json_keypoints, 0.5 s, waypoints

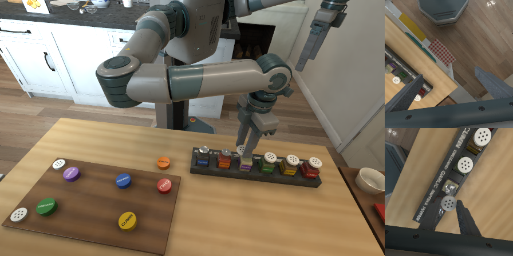R 580 -372 137, 0 0 -100, 84 -55 0, 38. L 586 -17 318, 0 0 -100, 0 100 0, 128. Base. Camera 704 -799 593, -45 58 -68, 75 65 5
{"right": {"points": [580.9, -372.1, 256.5, 556.3, -356.4, 136.6, 604.5, -387.9, 136.4]}, "left": {"points": [586.0, -17.4, 438.3, 585.8, 56.9, 318.4, 585.8, -91.1, 318.1]}, "base": [0.0, 0.0, 0.000]}

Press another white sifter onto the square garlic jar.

{"right": {"points": [593.0, -353.1, 246.5, 573.6, -340.0, 126.5, 612.6, -366.4, 126.5]}, "left": {"points": [586.5, -16.8, 438.1, 586.2, 57.5, 318.3, 586.2, -90.5, 317.9]}, "base": [-0.5, 0.1, 0.000]}
